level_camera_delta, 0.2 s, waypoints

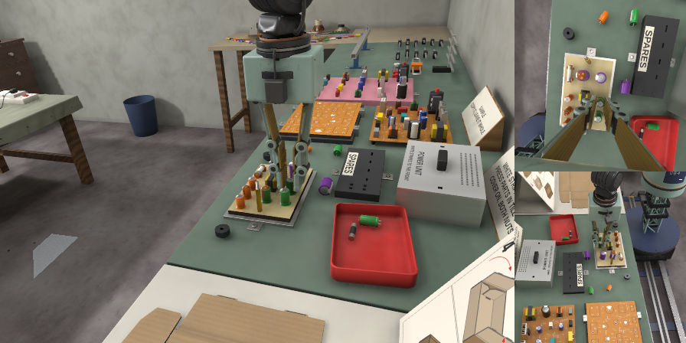R 33 363 636, 0 100 0, 94 0 -35, 19. Camera 417, -4 48 88, 100 9 0

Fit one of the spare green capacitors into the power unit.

R500499500500500500512
